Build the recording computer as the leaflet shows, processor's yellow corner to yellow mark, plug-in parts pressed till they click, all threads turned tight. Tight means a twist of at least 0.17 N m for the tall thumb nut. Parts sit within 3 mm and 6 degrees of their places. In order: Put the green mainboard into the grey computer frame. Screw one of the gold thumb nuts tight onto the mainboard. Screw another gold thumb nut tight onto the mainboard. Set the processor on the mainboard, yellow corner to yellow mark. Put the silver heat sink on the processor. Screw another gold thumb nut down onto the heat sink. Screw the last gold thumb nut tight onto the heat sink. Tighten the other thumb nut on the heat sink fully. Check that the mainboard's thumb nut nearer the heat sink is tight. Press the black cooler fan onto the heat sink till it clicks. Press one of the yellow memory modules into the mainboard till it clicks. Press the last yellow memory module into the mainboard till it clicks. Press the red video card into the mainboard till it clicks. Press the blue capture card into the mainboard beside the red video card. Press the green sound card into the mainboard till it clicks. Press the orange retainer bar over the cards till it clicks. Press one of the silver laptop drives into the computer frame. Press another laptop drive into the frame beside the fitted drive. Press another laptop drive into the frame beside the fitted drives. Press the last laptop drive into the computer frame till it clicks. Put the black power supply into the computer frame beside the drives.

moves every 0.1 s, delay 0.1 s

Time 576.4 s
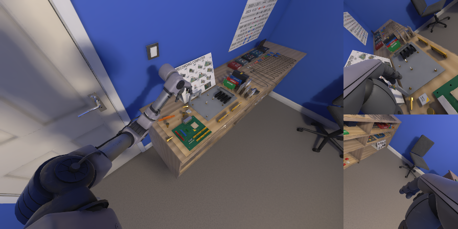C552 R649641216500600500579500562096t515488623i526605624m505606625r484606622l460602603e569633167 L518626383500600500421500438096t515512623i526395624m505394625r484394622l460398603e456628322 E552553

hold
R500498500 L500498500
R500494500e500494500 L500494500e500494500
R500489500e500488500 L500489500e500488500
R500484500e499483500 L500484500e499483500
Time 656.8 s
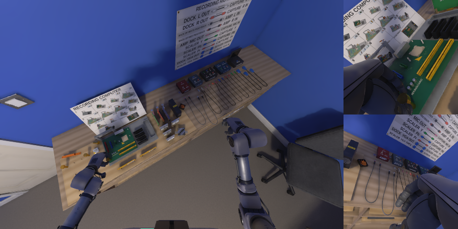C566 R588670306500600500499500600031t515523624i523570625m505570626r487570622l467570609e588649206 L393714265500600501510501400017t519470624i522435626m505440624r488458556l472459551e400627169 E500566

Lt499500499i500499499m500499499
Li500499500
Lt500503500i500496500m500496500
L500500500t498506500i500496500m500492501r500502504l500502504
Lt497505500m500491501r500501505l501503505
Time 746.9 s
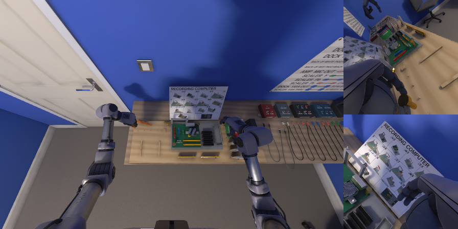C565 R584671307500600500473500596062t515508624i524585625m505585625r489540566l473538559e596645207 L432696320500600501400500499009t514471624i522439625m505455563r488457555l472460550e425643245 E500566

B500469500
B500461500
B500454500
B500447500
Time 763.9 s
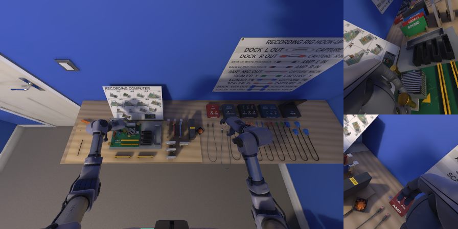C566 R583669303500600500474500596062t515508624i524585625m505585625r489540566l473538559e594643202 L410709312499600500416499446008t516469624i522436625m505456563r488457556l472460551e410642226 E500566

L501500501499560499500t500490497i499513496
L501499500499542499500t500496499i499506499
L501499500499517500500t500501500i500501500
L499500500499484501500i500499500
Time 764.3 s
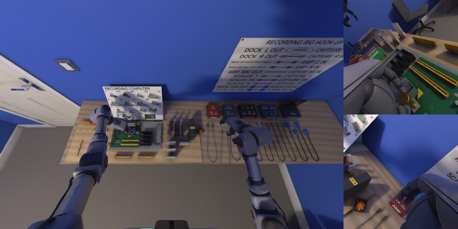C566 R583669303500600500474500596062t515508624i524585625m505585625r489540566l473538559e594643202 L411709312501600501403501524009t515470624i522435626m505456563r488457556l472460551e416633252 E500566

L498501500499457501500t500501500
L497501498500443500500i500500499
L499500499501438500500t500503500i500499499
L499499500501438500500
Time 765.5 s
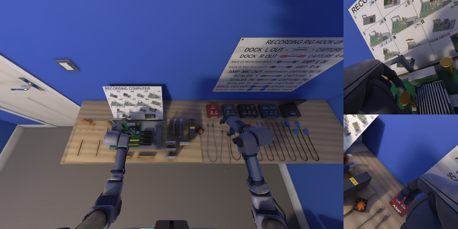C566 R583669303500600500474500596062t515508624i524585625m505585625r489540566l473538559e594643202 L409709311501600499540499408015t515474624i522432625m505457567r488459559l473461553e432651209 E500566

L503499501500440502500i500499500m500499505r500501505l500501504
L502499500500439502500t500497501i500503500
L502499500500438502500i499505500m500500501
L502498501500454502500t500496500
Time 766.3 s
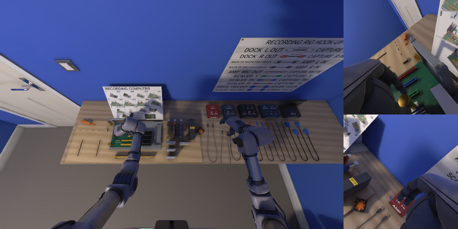C566 R583669303500600500474500596062t515508624i524585625m505585625r489540566l473538559e594643202 L411709310500600500600500498011t515473625i522437627m505457574r489460566l473463559e448648231 E500566

L499501500500560500500t501485496i499513495m500500497r500500497l500500497
L499500500501563500500t501484496i499514495m500500497r500500497
L498500500501562500500t501485496m500500497r500500497l500500498
L498500500501561500500m500500497r500500497l500500498
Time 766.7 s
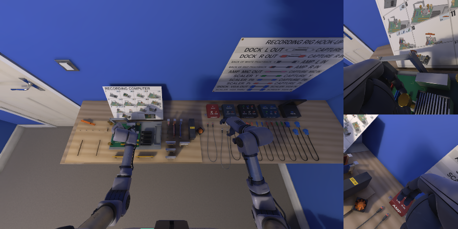C566 R583669303500600500474500596062t515508624i524585625m505585625r489540566l473538559e594643202 L410709311500600499564499423009t515471624i522437626m505457571r489460563l473463556e441652214 E500566

L498500500500559499500m500500497r500500497l500500498
L499500501500560499500m500500497r500500497l500500498
L499500501500560499500
L499500500500560499500m500500497r500499497l500499498
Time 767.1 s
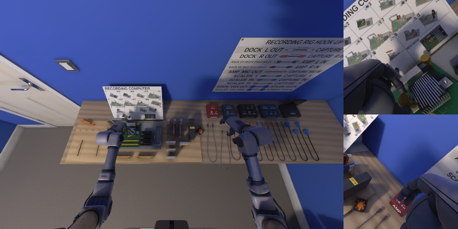C566 R583669303500600500474500596062t515508624i524585625m505585625r489540566l473538559e594643202 L410709311499600499484499401008t515470624i522437626m505456567r489460559l473462554e423649209 E500566

L499500500500561499500
L499500501500562499500
L500499501500562499500t502488497m500499498r500499499l500499499
L500499501499561499500
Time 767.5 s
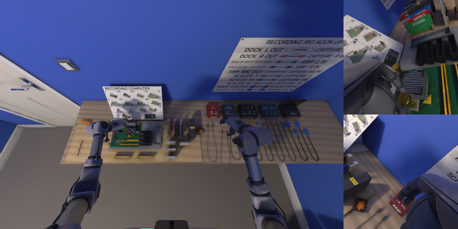C566 R583669303500600500474500596062t515508624i524585625m505585625r489540566l473538559e594643202 L410709312499600500414499450008t514469624i522436626m505456565r488459557l473461552e410643224 E500566

L500499500499561499500
L500499500499550499500t501493498i499509497
L500498500499529500500t500499500i500501500m500501501
L499499500499498501500t500501500i500499500
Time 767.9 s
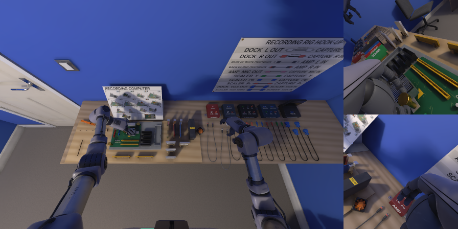C566 R583669303500600500474500596062t515508624i524585625m505585625r489540566l473538559e594643202 L411709312501600501402500518009t514469624i522436626m505455563r488458556l472461552e416633251 E500566

L498500500500467501500t500501500
L498500500500448501500t500501500
L498500499500441500500t500502500i500501500
L499500499501438499500t500504500i500498499
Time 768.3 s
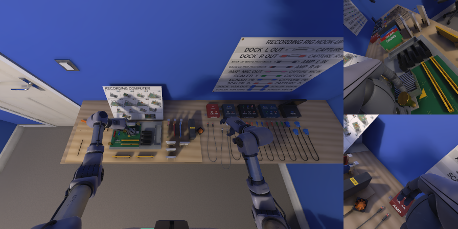C566 R583669303500600500474500596062t515508624i524585625m505585625r489540566l473538559e594643202 L410709312498600499401498484011t514471624i522433626m505456564r488458556l472461552e412638240 E500566

L499500498502437499500
L500500498502439500500i500498499
L500499499502440500500
L501499499502440500500i500500501m500500502r500501502l500501502
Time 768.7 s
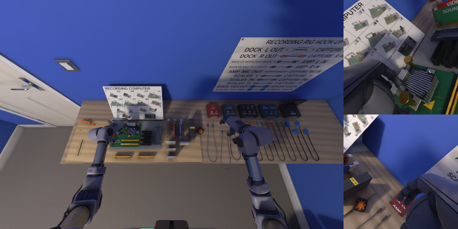C566 R583669303500600500474500596062t515508624i524585625m505585625r489540566l473538559e594643203 L409709311500600499459498409016t514474624i522430625m505456564r488458556l472461552e412645215 E500566

L501500499501441501500t500501500i500501500m500500506r500501505l500501504
L502500499501442501500m500500506r500502506l500502505
L502500499501441501500m500500506r500501506l500501505
L502500499500439502500m500500504r500500505
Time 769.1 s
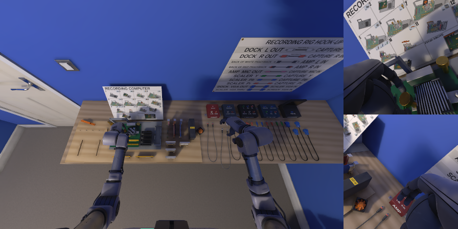C566 R583669303500600500474500596062t515508624i524585625m505585625r489540566l473538559e594643202 L410709310501600499542499409016t514475624i522431625m505457570r489460562l473462556e430651209 E500566

L502499501500438502500m500500503r500500503l500500502
L502499501500438502500t501498500i500501500m500500502r500500502
L502499500500438502500t501496500i500504500l500500501
L503499500499446501500
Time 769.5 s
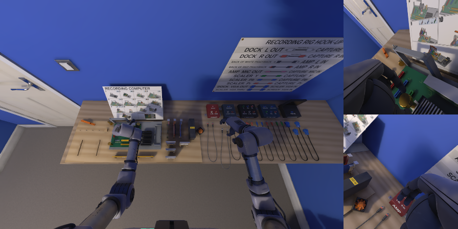C566 R583669303500600500474500596062t515508624i524585625m505585625r489540566l473538559e594643202 L410709310501600500597499475015t515474624i522432625m505457574r489460566l473463559e445651221 E500566

L502498501499469501500t500499500i500504500
Lt500501500i500504500
Li500504500
Lt500501500i500502500
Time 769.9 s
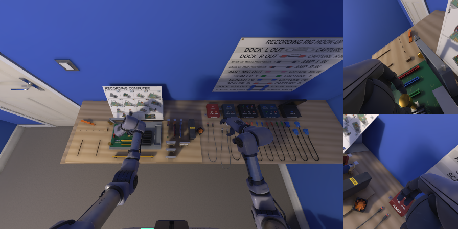C566 R583669303500600500474500596062t515508624i524585625m505585625r489540566l473538559e594643202 L411709310500600500599500514012t515474624i522437625m505457574r489460566l473463560e448647234 E500566

Lt501495499i500504499
Lt501489498i499508497m500500497r500500497l500500498
L500500500500507500500t501493499i500505498
L499501500500529500500t500493499i499506498m500500497r500500497l500500497
L498501500500549500500m500500497r500500497
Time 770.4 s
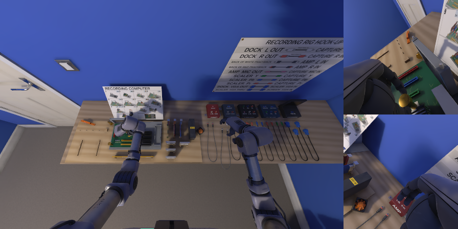C566 R583669303500600500474500596062t515508624i524585625m505585625r489540566l473538559e594643202 L411709310500600500600500510010t515472624i522437625m505457572r489460564l473463558e448648233 E500566

L498501499500559500500i500507498m500500497r500500497l500500498
L498500500500562500500t501491498i499508498m500500497r500500497l500500498
L498500500501562500500t501490497i499510497m500500497r500499497l500500498
L498501500501562499500t501489497i499511496m500500497l500500498
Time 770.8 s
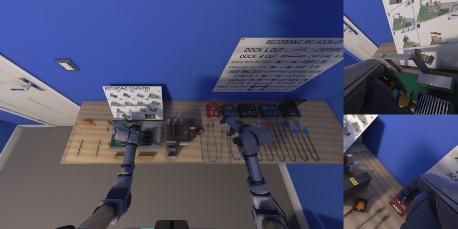C566 R583669303500600500474500596062t515508624i524585625m505585625r489540566l473538559e594643202 L410709311500600499571499429009t515472624i522438625m505457568r489460560l473463555e442652215 E500566

L498501500500560499500t501488497i499513496m500500497r500499498l500499498
L499500500500559499500t501487496i499514495r500499498l500499498
L499500500500558499500m500499498
L499501500500559499500i499513496r500499499l500499499
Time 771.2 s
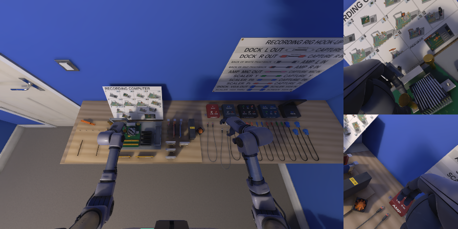C566 R583669303500600500474500596062t515508624i524585625m505585625r489540566l473538559e594643202 L410709311499600499492499400008t515471624i522437625m505457564r488458557l473462553e424650209 E500566

L499500501500560499500t501488497r500499499l500499499
L499500500500560499500
L499500500499561499500
L499500501499562499500
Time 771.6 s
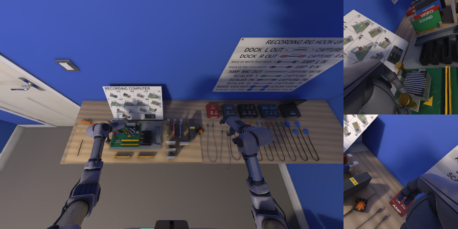C566 R583669303500600500474500596062t515508624i524585625m505585625r489540566l473538559e594643202 L410709312499600501419499442009t515470624i522436626m505456563r488457556l472461552e410644221 E500566

L500500500499561499500
L500500500499559499500t501492498i499511497l500499499
L500499500498538500500t500498499i499504499l500499500
L500499500498512501500t500501500i500501500l500501500
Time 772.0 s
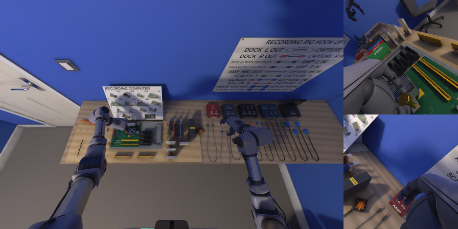C566 R583669303500600500474500596062t515508624i524585625m505585625r489540566l473538559e594643202 L411709312501600501402500520009t515469624i522436626m505456563r488457556l472460551e415634249 E500566

L498500500499478501500i500499500l500501501
L497501500500453501500t500501500
L497501498500441500500t500501500i500500499
L499500498501439499500t500503500i500499499
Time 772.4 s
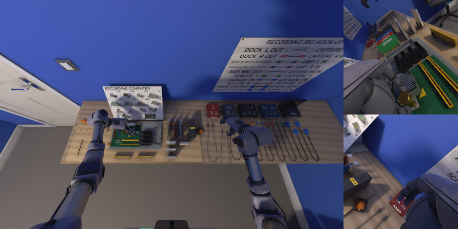C566 R583669303500600500474500596062t515508624i524585625m505585625r489540566l473538559e594643202 L410709312499600500402498482012t515471624i522432626m505456563r488457556l473461552e413637243 E500566

L499499499501438499500t500503500
L499500498501438499500i500499500
L500500499501440500500
L501500498501441500500m500500501r500500501
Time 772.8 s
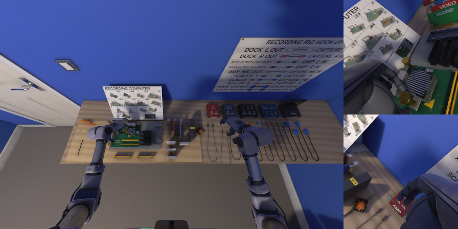C566 R583669303500600500474500596062t515508624i524585625m505585625r489540566l473538559e594643202 L409709311500600499452499412015t515474624i522431626m505456563r488457556l472461552e411645217 E500566

L501499499502442501500t500501500m500501504r500501504l500501503
L501500498501442501500m500501507r500502506l500501505
L502500499501441501500t500502501m500501507r500502507
L502500499500439501500m500500506r500501505l500501504
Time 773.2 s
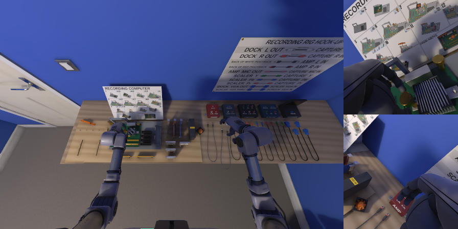C566 R583669303500600500474500596062t515508624i524585625m505585625r489540566l473538559e594643202 L409709311501600499533499406015t515474624i522431626m505457569r488459561l473462556e428651208 E500566

L502499500500438502500r500501504
L502499500500437502500t500499500i500501500m500499503l500500502
L502499500500438502500t500495500i499505500
L502499501499439501500t500494500m500500501l500500501
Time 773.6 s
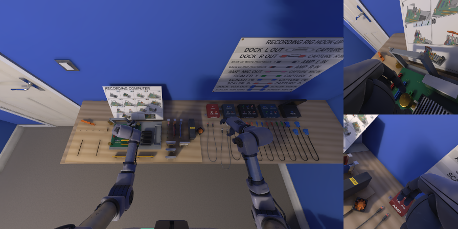C566 R583669303500600500474500596062t515508624i524585625m505585625r489540566l473538559e594643202 L410709310501600500594499466016t515475625i522432626m505456574r489460566l473462559e444651218 E500566

L502499501499459501500t500495500i499505500
Lt501500500i500505500
L499501499499515501500i500506500
L498500500499543500500t501494498i500505498m500500499
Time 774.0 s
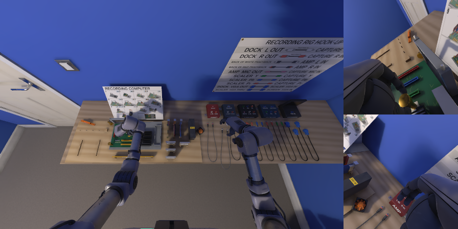C566 R583669303500600500474500596062t515508624i524585625m505585625r489540566l473538559e594643202 L411709310500600501599499513011t514472625i522436626m505456574r489460566l473463559e448647233 E500566

L499501499500557500500t501486497i499509497m500500497r500499498l500500498
L499500499500562500500t500481495i499513495r500500497
L498500500501561500500t500484496m500500497r500500497l500500497
L498500500501562500500i499514495m500500497r500500497
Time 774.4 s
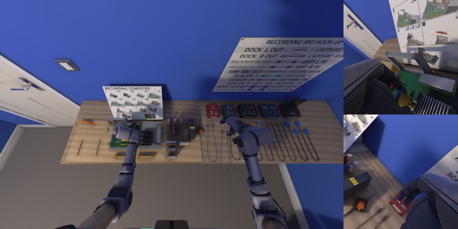C566 R583669303500600500474500596062t515508624i524585625m505585625r489540566l473538559e594643202 L410709311500600499576499435008t514470624i522437626m505456572r489460563l473463558e443651217 E500566

L498500500501560500500m500500497r500500497l500500498
L498500501500559500500m500500497r500500497l500500498
L498500501500558499500
L498500501500558499500m500500497r500499497l500500498
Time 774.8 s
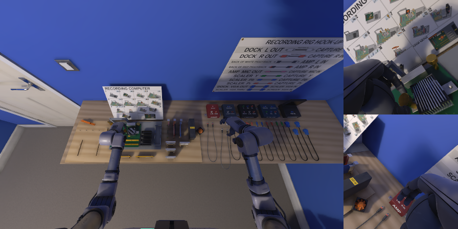C566 R583669303500600500474500596062t515508624i524585625m505585625r489540566l473538559e594643202 L410709311499600499501499400008t514470624i522437626m505456568r489460560l473463555e426650208 E500566

L498500501500560499500
L499500501500560499500t501487496m500500497r500499498l500499498
L499500501499562499500
L499499501499562499500m500499498r500499499l500499498
